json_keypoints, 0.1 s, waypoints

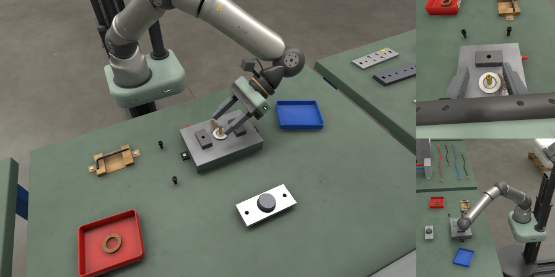R 580 168 954, 4 -82 -57, -100 -5 0, 52. Camera 990 -27 1443, -59 22 -77, 39 92 -4
{"arm": {"points": [574.5, 266.1, 1023.1, 615.8, 169.8, 954.4, 543.8, 166.0, 954.4]}}

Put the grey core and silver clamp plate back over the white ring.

{"arm": {"points": [587.8, 263.6, 1037.6, 638.8, 175.3, 964.3, 565.8, 163.5, 965.1]}}
